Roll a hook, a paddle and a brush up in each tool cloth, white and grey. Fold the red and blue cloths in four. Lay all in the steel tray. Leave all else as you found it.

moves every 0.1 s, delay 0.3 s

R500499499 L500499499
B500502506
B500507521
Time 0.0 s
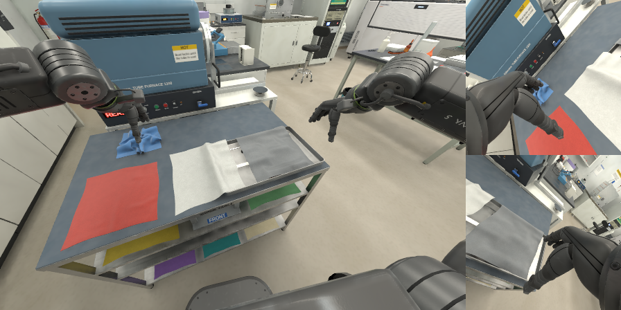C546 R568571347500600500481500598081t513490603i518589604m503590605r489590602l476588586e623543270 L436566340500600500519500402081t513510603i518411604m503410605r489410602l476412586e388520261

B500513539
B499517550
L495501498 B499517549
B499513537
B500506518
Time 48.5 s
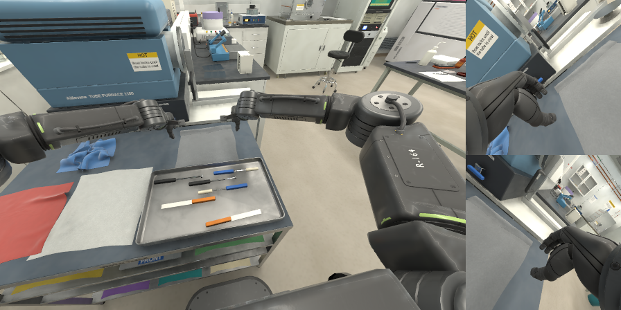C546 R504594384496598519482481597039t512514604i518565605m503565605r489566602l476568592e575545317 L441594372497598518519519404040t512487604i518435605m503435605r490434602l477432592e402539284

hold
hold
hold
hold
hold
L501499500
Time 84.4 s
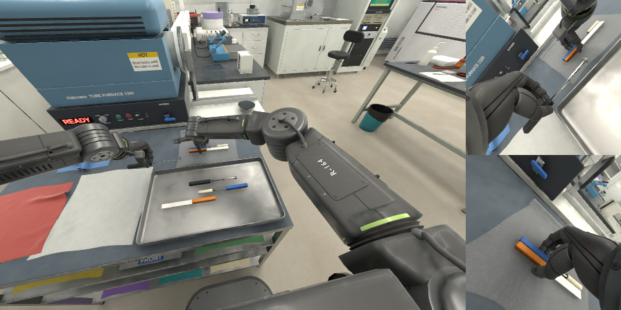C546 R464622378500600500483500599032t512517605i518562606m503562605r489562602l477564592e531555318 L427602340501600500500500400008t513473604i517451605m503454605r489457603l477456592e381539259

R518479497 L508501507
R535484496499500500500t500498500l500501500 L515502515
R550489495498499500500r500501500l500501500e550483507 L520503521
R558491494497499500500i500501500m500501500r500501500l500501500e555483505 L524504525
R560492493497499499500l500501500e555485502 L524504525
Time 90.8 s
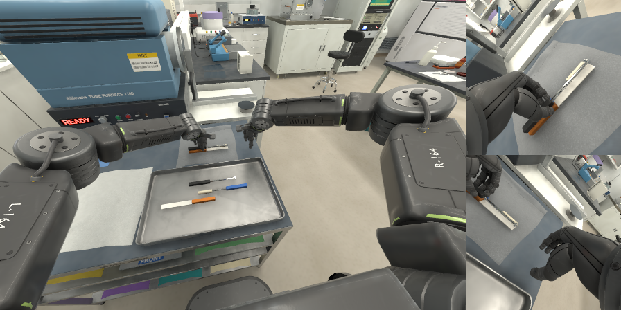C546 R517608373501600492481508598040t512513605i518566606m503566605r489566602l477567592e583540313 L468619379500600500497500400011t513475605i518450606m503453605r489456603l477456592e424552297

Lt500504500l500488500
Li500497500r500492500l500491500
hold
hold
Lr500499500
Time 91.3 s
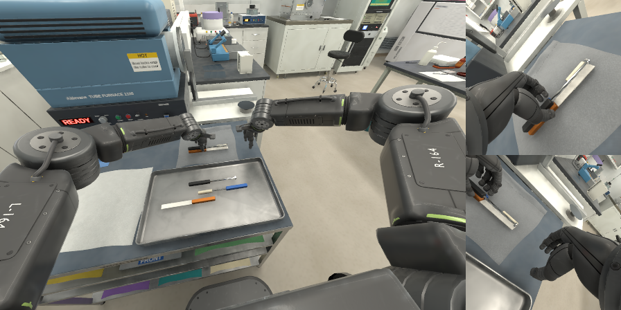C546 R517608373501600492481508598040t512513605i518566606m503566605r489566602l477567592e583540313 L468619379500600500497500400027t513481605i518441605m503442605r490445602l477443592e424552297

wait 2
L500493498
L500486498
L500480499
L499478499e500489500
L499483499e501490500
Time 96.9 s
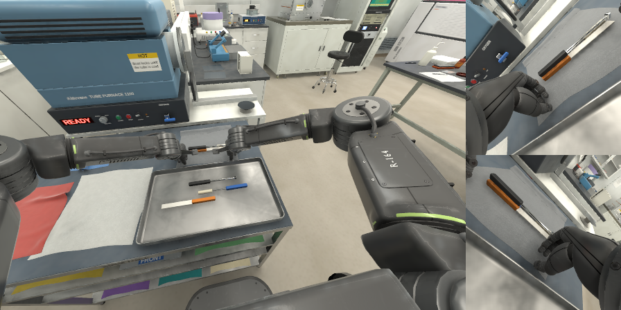C546 R498623367500600500481500598018t513527605i518557606m503558605r489546602l477548592e569549319 L450622359500600501518500402008t513467605i518444605m503449607r490457602l477454592e404548287

Rt500507500r500496500l500496500 Lt500496499i500501500m500501500r500490500l499496500
Rt500505499i500498500m500499500r500501500l500499500 Lt500492497i500505499m500504499r500491500l500491500
Rt501509497i500494499m500497499r500510500l501510500 Lt501491497r500494500l500493500
Rt501512496i500493499m500495499r500509500l500509500 Li500504499m500504499
Li500502500
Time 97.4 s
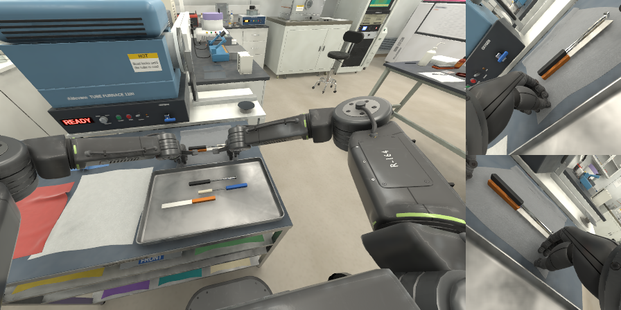C546 R498622367500600500481500598014t512530606i518556606m503558605r489539602l476541592e569549320 L450623359500600500518500402004t513462605i518443605m504449605r489457602l476457592e404548288

Rm500498500l500502500 Lt500497499
hold
Lt500496499i500502500r500501500l500501500
hold
Ri500499500r500499500 Lm500503500
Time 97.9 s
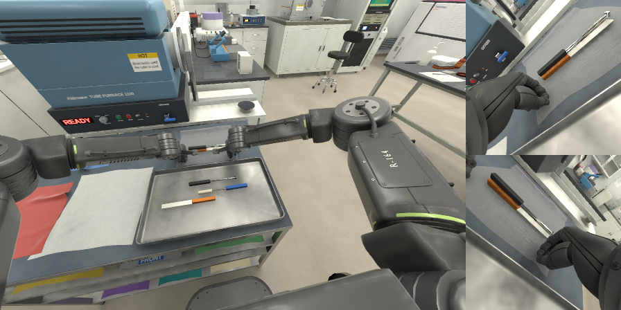C546 R498623367500600500481500598000t513538603i518549605m503553604r489548602l477550592e569549319 L450623359500600500518500402000t513457603i518447605m504452605r489453602l477452592e404548287

Lt500495498r500501500
Rt500499502i500498501m500497501r500495500l500494500 Li500502499
Rt500500502i500497501r500494500 Li500503499m500503499l500501500
Rt500502500i500496500m500496500r500494500l500494500
Ri500494500m500494500r500494500l501494500
Ri500494499
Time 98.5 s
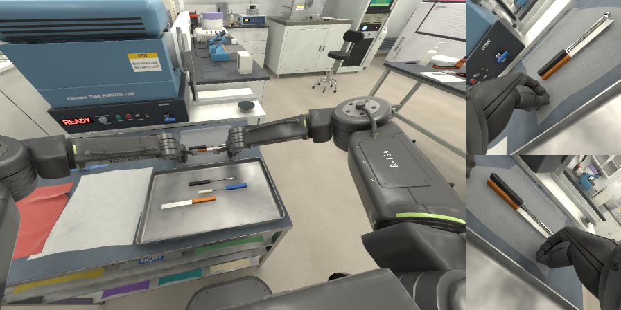C546 R498623367500600500481500598000t513539604i518548605m503552605r489545603l476547592e569549319 L450623359500600500518500402000t513456603i518447605m504452605r489455602l477453591e404548287

R500502498500500500500i500493499m500495500
R500498498502500500500i499492498m500494500l500499499e499497500 L500496498503500501500
R500493497505500501500t500499500i499500499m500500499r500507500l499504500e502494499 L500491498505500501500
R500492497t501491500i500508500m500506499r500510500l499513500e502494499 L500490498505500501500t500503501i499500500m500499500r500496501l499496501
Rt501486499i500512499m500514499r499516500l500517500e503497499 Lt499515502i500496500m500492500r500492500l499493501
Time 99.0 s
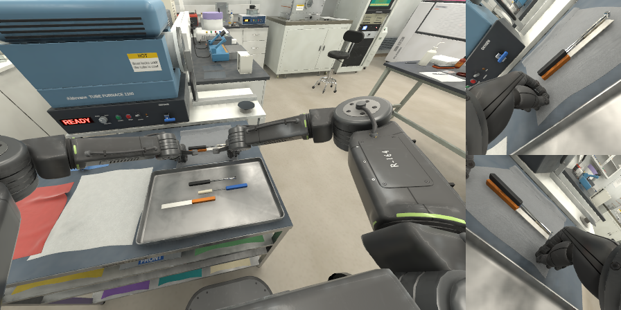C546 R498622367500600501481499598000t512538605i519545606m503545606r489538603l477540592e569549319 L450623359500600500518500402000t513456603i518447605m503452605r489455602l477454591e404548287

Rt501484499i500514499m500513500r500516500l500516500 L501495498t500523501i500493501m500491500r500488500l499488500
R500498499501500500500i500510500m500509501r501510500 Lt500519500m500490500r500492499l500489500
Rt500494500r501506500l500506500 Lt500513499r500493500
Rm500502500 Li500499500r500496500l501496500
hold
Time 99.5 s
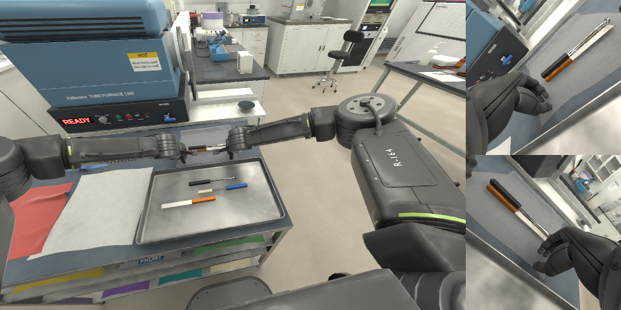C546 R498620366499600505481495598022t513523604i518557605m503557605r489556602l476558592e570547319 L450620359499600505518505402016t513472605i518442605m503445605r489445602l476444592e403547286

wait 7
L501500499
hold
hold
R500502504 L500503503
R499505507499500500500 L499506506e507501505
R499507507 L499507507e507502505
R499507504 L499506504e505503504
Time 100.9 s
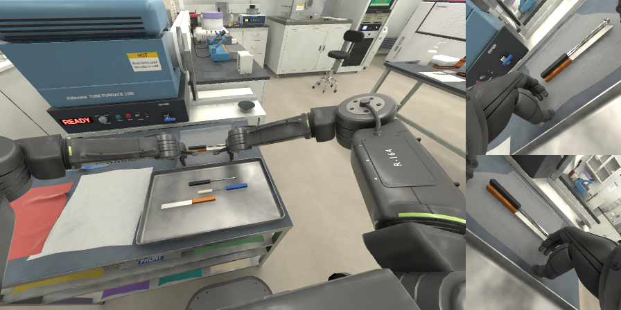C546 R498620366499600505481494598029t513519604i518560605m503560605r489560603l476562592e570547319 L450620359499600505518505402027t513481604i518441606m503440605r489440602l477438592e403547286

R500505502 L499505502
R500504500 L500504499500500500500
Rt500501500
hold
Lt500501501
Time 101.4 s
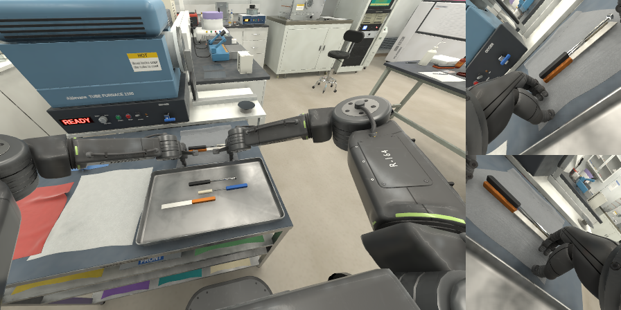C546 R498622368499600504481495598029t513518604i518560605m503560605r489560603l476562592e568548319 L450622361499600505518505402028t513481604i518441606m503440605r489440602l477438592e404548287

Lt500502501
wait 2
Rt500503500i500498500r500496500l500496500 L499504501t500499500i500502500r500505500l500504500
R500504501t501510498i499494499m500497499r500494500l500494500 Lt501493499i500505499m500502500r500506500l500506500
R500504502t500502500i500499500m500499500r500497500l500497500 L499504502t500499500i500502500m500501500r500503500l500503500
R500504503t501513497i500494498m500497499r500497500l501497500 L499504503t501489497i500505498m500503499r500503500l500503500
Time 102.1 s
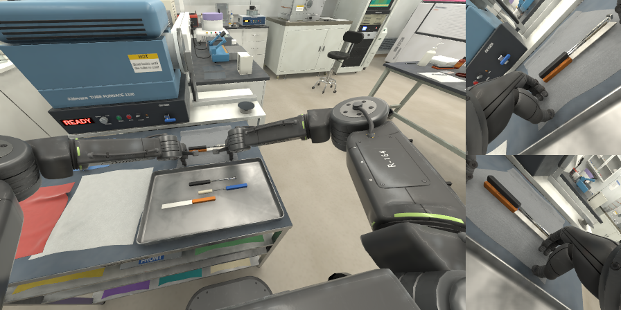C546 R498623369499600504481496598029t512518604i518560605m503560605r489560603l476562592e568549320 L450623361500600504518504402027t513480604i518441606m503440605r489440602l477439592e405549288

R500504504t502523493i500489497m500495499 L499504504t500501500i500501500m500502500r500499500l500500499
R500504504t503528490i499487496m500493498l500498500 Lt501494499i500502500m500501500r500502500l500503500
Rt504527487i499487495m500492497r500497500l500497500 L499503503t502483496i499506499m500503500r500502500l500502500
R500501502t503522488i499486495m501492498r500496500l500496500 L499503502t503476493i499510497m500504498
R500502502m501494499 L499503503t504467487i499514495m500507497r500502500l500502500
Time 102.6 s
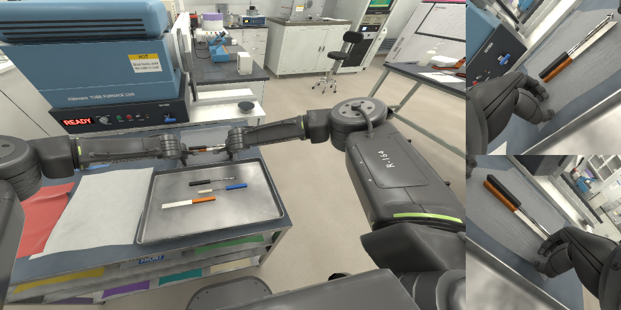C546 R498624370499600504481496598006t513533601i518549603m503555604r489554603l477556592e567549320 L450623362500600504518504402024t512481604i518446605m503443605r489445602l477444592e405549289

R500500502t503513494i500487495m500496500r500496500l500497500 Lt504472485i500515494m500509497r500503500l500503500
Rt500483507i501507503m499504503r500502500l500502500 L500500501t498514506i501494503m500498503r500499500l499500500
Ri501508503 Lt499512506i500496502m500495503r500501500l500501500
Ri501509503m500504502 Lt499515505i500494502m500497502r500498500l500498500
Rt501492503i501509503m500504502 Lt500508503i499494502r500499500
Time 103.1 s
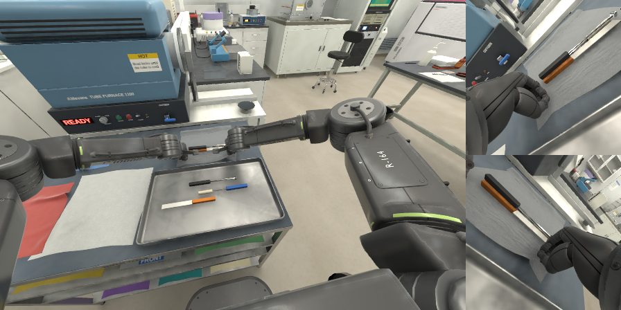C546 R497624370499600505481495598000t512543597i517546603m504548602r489550603l477551592e567549320 L450624363499600504518504402000t514458598i518453603m503451602r489449602l477447592e405549288

Rt501493502i501508502 Lt500509503i500494502m500499502
Rt501492502i500508502 Lt500510503
Rt501491502 Lt500511502i500495501m500499501
R500500500 L500500500t500511502
Rt500491503m500502501 Lt500512502
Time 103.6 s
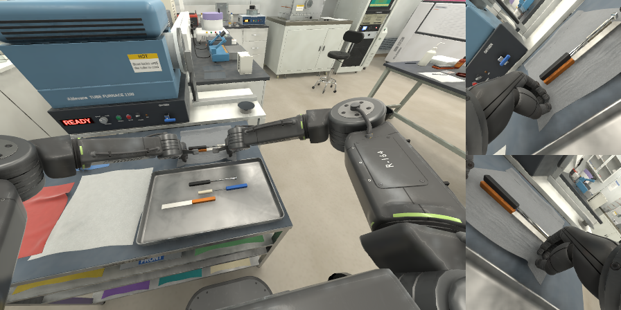C546 R497623371499600505481495598008t512531603i518552605m503552605r489552603l477554592e567549320 L449623363499600505518505402006t513468603i517449605m503449605r489447602l477446592e405549289

Rm500501500
Rt500491502i500502500m500500499 Lt499511502i500501500m500499500
Rm500499499 Li500503500
Ri500501500
Ri500500499
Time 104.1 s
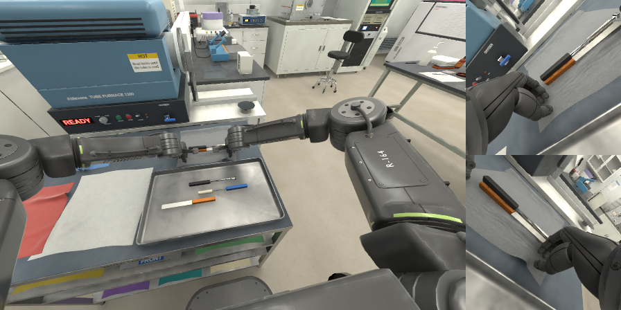C546 R497623371499600505481495598014t513528605i518555606m503553606r489552603l477554592e567549319 L449623363499600505518505402014t513473604i517445606m503448606r489447602l477446592e406549288

Rt500492501 L500498498i500501499
Ri500498500 L500495497t499509501i500499499m500499499r500498500l500499500
Rt500492501i500497500 L501494496t499515501i500493500m500493500r500493500l500493500
L501494494501500500500t500516499i500489500m500490500r500490500l500491500
L501496493t501504499l500492500
L501498492t501497499
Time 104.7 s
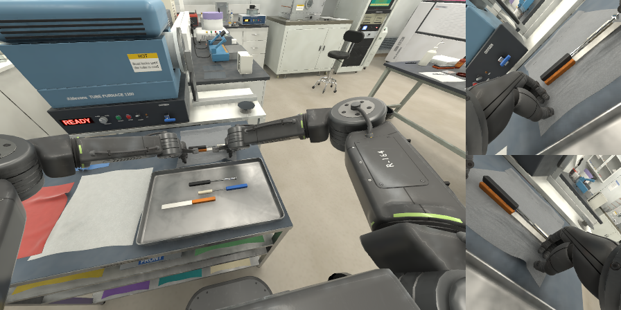C546 R497623371499600505481495598014t513527605i518555605m503552605r489552603l477554592e567549319 L449622363499600504518504402018t512479605i517448605m503447605r489447602l477445592e405549288

L502499492t500494500
L502499492t500496500
L502499492501500500500
L501499492
L501501494
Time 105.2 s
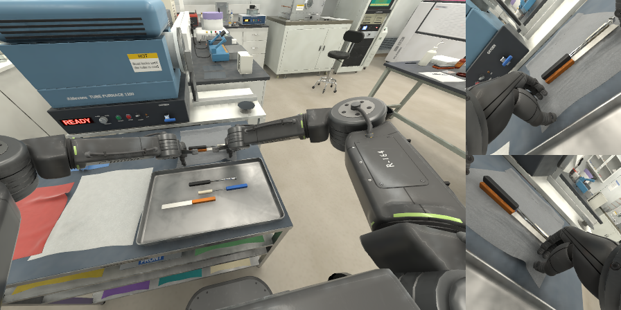C546 R497623371499600505481495598014t513526605i518552605m503552605r489552603l477554592e567549319 L450621361499600505518505402036t513486605i517437605m503437605r489437602l477436592e404548287

Rt500494501 L501503496
L500505498
L500505498500500501500
L500506499
L500506499
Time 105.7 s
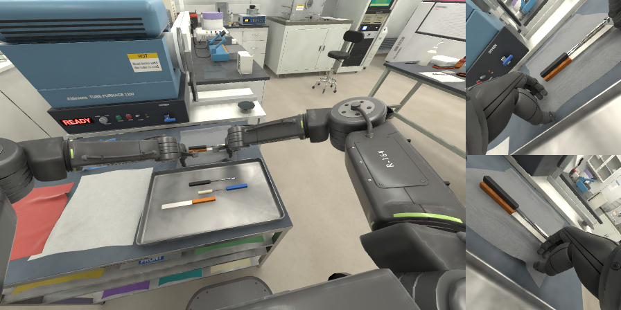C546 R497623371499600505481495598014t513526605i518552605m503552605r489552603l477554592e567549319 L450621359499600506518506402035t513484605i517437605m503437605r489437602l477436592e403548286

Rt500495501
L500505499
hold
hold
Rt500496501 L500505500t500499500m500501500r500501500l500501500
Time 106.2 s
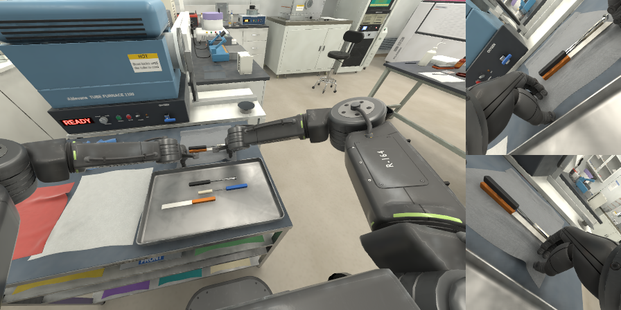C546 R497623371499600505481495598015t513525605i518552605m503552605r489552603l477554592e567549320 L450623359499600506518506402034t512484604i517437605m503437605r489437602l477436592e403549287

L500505501t501492499i500504500m500502500r500503500l500503500
L499505501t502480495i500510498m500506498
Rt500496501 L499505502t503475493i500512497m500506498r500504500l500503500
Rt500496501 L499504503t504467488i500515496m500509498r500502500
L500502503t503479491i500511497m500508498r500506500l500506500
Rt500498500 L500501501t501488495i499510497m500506499r500506500l500507500
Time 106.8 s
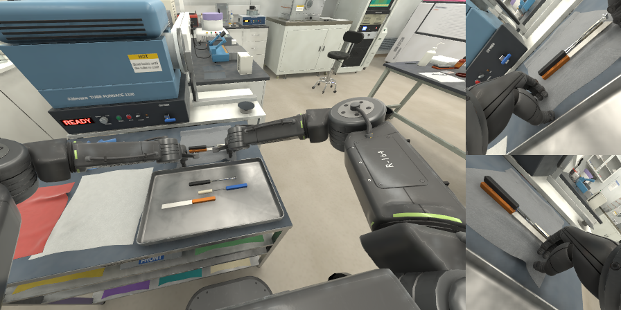C546 R497623371499600505481495598014t513526605i518552605m503552605r489552603l477554592e567549320 L450623359499600506518506402029t512482604i517442605m503440605r489439602l477438592e403549287

L500502501t501492497i499510497r500507500l500507500
L499502501t500495499i499509498m500503500r500505500l500505500
L499502502
Lt501496499i500509498m500503500r500503500l500502500
Rt500498500 L500502502t501494498i500510497m500504499l500502500
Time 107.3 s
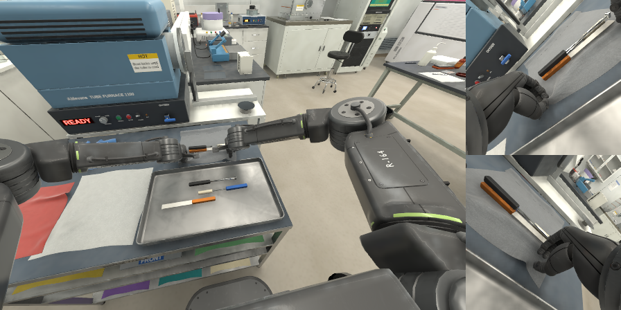C546 R497623371499600504481495598014t513525605i518552605m503552605r489552603l477554592e567549320 L450623360499600506518507402000t514460598i517448603m503449603r489448602l477447592e404550287

L500503502r500502500l500502500
Rt500499501 Li500509497r500502500l500502500
L501503501t501497499i500508498
Lt501499500i500507498m501502500
Lt501500501i499506499m501501500
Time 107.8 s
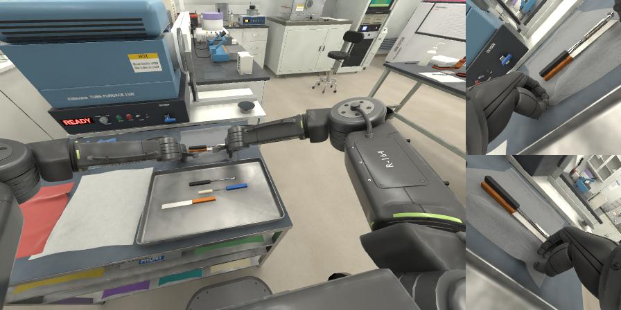C546 R497623371499600504481495598014t512525604i518552605m503552605r489552603l477554592e567549320 L450623361499600507519507402000t513460599i517449604m503451604r489452602l477450592e404550287

Rt501499500 Lt501502502l500501500
Lt501503502i500505499m500501500r500501500
Lt501505503i500504499
Rt501500500 Lt501507503i500503499l499501500
Lt500508503i500502499m499500500r500501500
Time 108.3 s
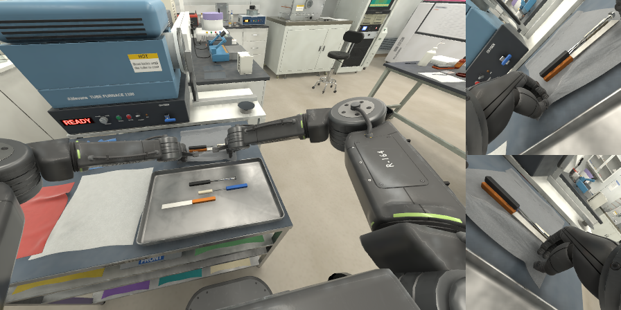C546 R497623371499600504481495598014t512526605i518552605m503552605r489552603l477554592e567549320 L449623362499600507519507402000t512460600i517449605m504450604r489453602l477452592e404550288

Li500501500
Lt500505502
Lt500504502m500499501
hold
hold
R500497499 L501502498r500501500l500501500
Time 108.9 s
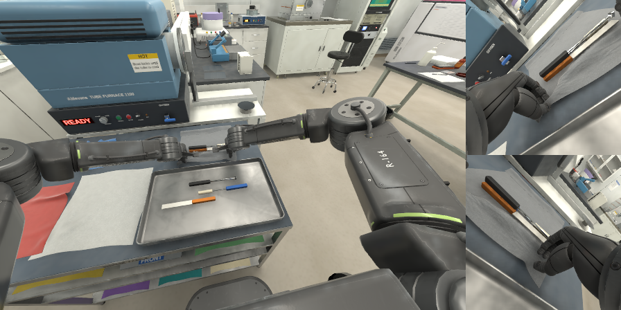C546 R497623371499600504481495598014t513526605i518552605m503552605r489552603l477554592e567549320 L450623362499600507519507402004t512466603i517450605m503451605r489455602l476453592e404550288

R500494499t501497500i500503500m500503500r500503500l500503500 L501501498t501496499i500505499m500502500
R500493497t501491500i500508500m500508500r500509500l500508500 Lt503483493i500512496m501506498
R500494495501500500500t500490500i500510500m500510500l500509500 Lt505472484i499519492m501510496
R500497493t499493500i500507500r500507500l500507500 L501501498t505471481i499519491m501510495r500501500l500501500
R500498493 Li498519491l500502500
R500499493501500500500 Lm500510495r500501500
R500499493 L500501499i499520491r500501500
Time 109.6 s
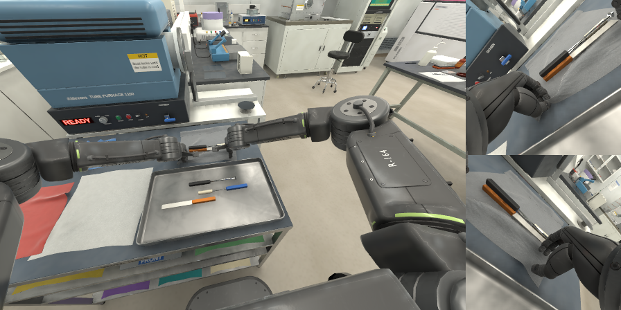C546 R497621370499600505481495598031t513518605i518561605m503561605r489560603l477562592e568548319 L450623361498600506518507402000t514463602i520452605m504452605r489456602l477454592e404550287

R500499493
R499500493 Lt506473482i500521490r500501500
R499502495
R500504496 Lm501510495l500501500
R500505498
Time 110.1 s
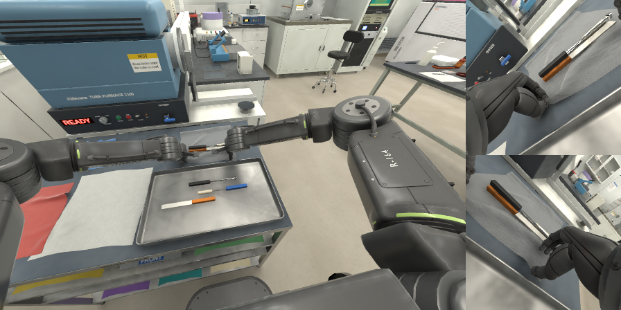C546 R497621368499600506481494598034t513516605i518562605m503563605r489563603l477564592e568548319 L450623361499600506518506402000t512461601i516451605m503453604r489457602l477455592e404550287

R501506499
R500506499
R500506499 Lt505474483
R500505499
Lr500501500
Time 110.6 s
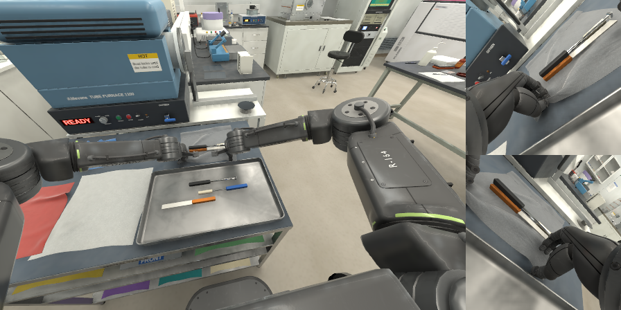C546 R497623367499600506481494598034t513516605i518562605m503563605r489563603l477564592e568549319 L450623361499600506518507402000t513460601i520452605m503453605r489457602l477456592e404550287

hold
hold
R501505500501500500500t501500500
Rt501501500i500499500r500499499l500501500 Lm501511495
Rt501504500i500498500l500499500
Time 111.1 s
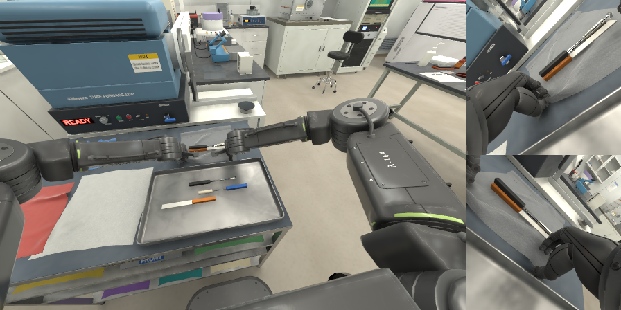C546 R497623367499600505481495598034t512516604i518562605m503563605r489563603l477564592e568550320 L450623362499600507518507402000t513459600i520452605m503453605r489458602l477456592e404550288

R500505501t501510499i500495499m500498500r500497500l500497500
Rt502520496i500491498m500495499r500498500
R500505502t504531489i499486496m500492498r500497500l500497500
R500505504t504532488i499488496m500493498
Rt502520491i500490497m500493498r500494500l500494500
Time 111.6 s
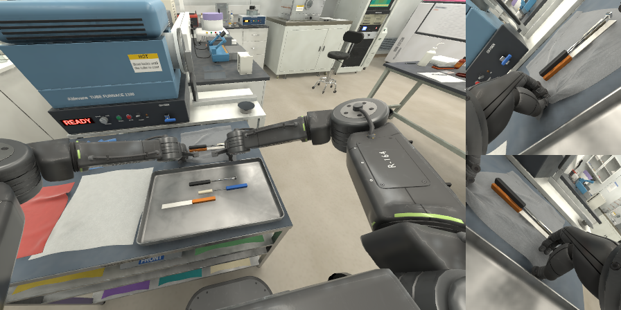C546 R497623367499600505481494598031t512517604i518559605m503562605r489561602l477562592e568550320 L450623362499600507518507402000t513458600i520452605m504453605r489458602l477456592e404550288

R500501502t500505499i500494499m500496500r500494500l500494500
Rt500501502i500495500r500494500l500494499
R500501502t500501501i500495499m500498501r500495500l500496499 Li496521490
R501501502t500499502i500496500r500496500l500496500
R501501502t499498502i500497500r500497500l500497500 Ll500501500
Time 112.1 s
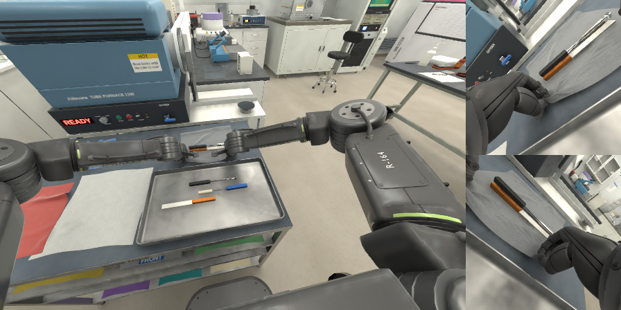C546 R497624368499600506481494598000t514541598i518550603m503552603r489554602l477556592e568550320 L450623361498600506518507402000t513457600i520452605m504453605r489458602l477456592e404550288

R501502502t499496502i500499500r500497500l500497500 Lt505476484
R501502502t499500501i500498500l500497500 Lr500501500
R501502502t499499501i500500501m500500501r500498500
R501502502t499497501i500501501 Lm501512494
R501502502t499496502r500498500l501499500 Li497522489
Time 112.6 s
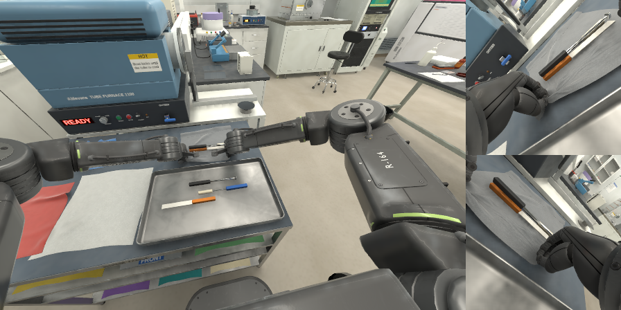C546 R497624369499600506481494598000t514538601i518547603m503550604r489548602l476550592e567550320 L450623361499600506518507402000t513457600i519451606m503453605r489458602l477457592e404550288

Rt499496502
Rt498496502i500502501l500499500
Rt498495502
Rr500499500l500499500
hold
Rl500499500
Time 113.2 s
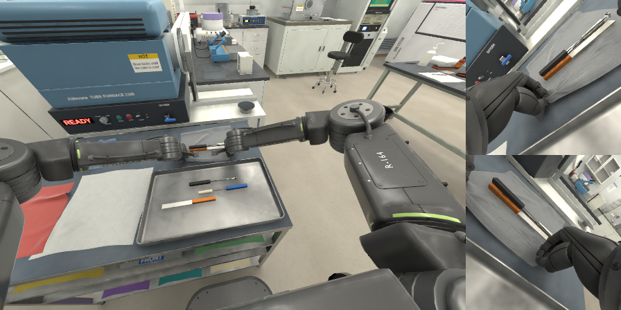C546 R496623370499600506481494598000t514536602i518547604m503550604r489546602l477548592e567550320 L450623362499600506518507402000t513457600i519451606m505453605r489459602l477457592e404550288

Rt499498501m500499500 Lt504480487i497520491m499511495
Rt499502499i500497499m500498500 Lt503486492i497516493m499509496
Rt499503499 Lt502490495i498514495m499507497
R501502500 Lt502493498i499512496m499506498
Lt502495499i499511497m500505498
R501501500 Lt501496499i498510497
Rt499503499r500499500 Lt501497499r500501500l500501500
Lt501497499
Ri499498499 Lt501498499i498509497
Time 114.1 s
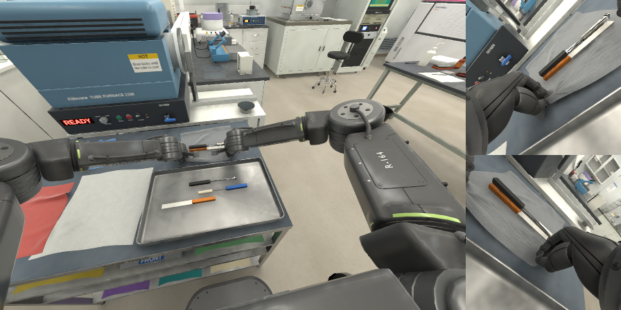C546 R496623370499600506481494598000t515536603i518546604m503549605r489545602l477546592e567550320 L450623362499600507518507402000t512458601i519451606m503453606r489459602l477457592e404550288

hold
Lt501499500
Ri500498500m500499500 Li499508497m500504498
hold
R501500500
R501498500499500500500l500499500 L499499500498500500500e503497502
R500496501497500499500m500499499 L499497501497500499500e503495502
R500494502t499503499 L499495501496500499500e504492502
R499492502496500499500i500497499m500499500e495492501 L499493502496500499500e504494502
R500492501 L499492501
R500492501497500500500 L500491501497500499500
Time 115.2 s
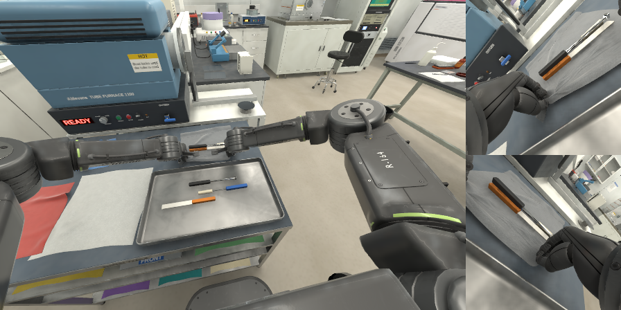C546 R497623369499600506481494598000t514537602i517546605m503548605r489544602l477546592e567550320 L450623361499600506518506402000t512459602i518451606m503453606r489460602l477458592e404549288

R500494500t500503499r500499500
R500496500498500500500m500499500
Rt499497502i500499501m500498501r500497500l500497500
Rt499499502i500497501m500496501r500495500l500495500
Ri500496500m500496500r500499500l500499500
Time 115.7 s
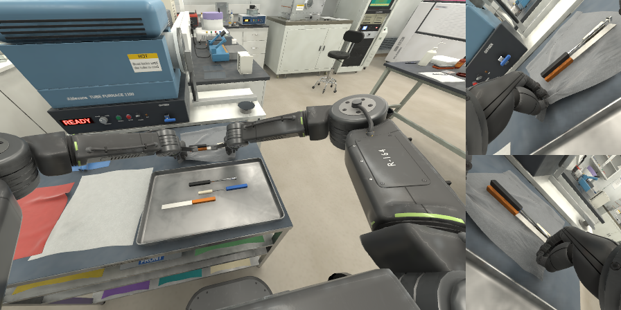C546 R497621370500600501481499598000t513537602i517546605m503547605r489544602l477545592e566548319 L450621362500600501518501402000t512459602i518451606m503453606r489460602l477458592e405547288

Rt500501500i500497499m500499500r500501500 L500499499
R500500499t501502499r500503500l500503500
R500500498501500500500t500496500i500505500m500506500r500508501l499507501
R500500496502500500500t500486500i500513501m500515500r500515501l499513501
R499500495t500481500i500519500m500518500r500520500l500519500
